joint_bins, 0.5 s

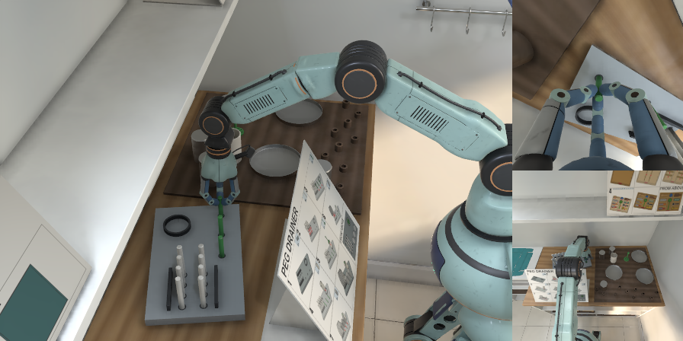R joints 2 50 67 2 56 -106, 634 -21 80, 3 2 -100, -22 97 1, 5, tips 0 -9 145, 10 6 145, -10 6 145. Torso joints 310. Base. Camera 328 1128 1148, 14 -76 -64, -99 -17 -2

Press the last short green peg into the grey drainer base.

128 124 130 128 130 128 36 128 106 135 151 141 137 106 141 137 128 128 128 128
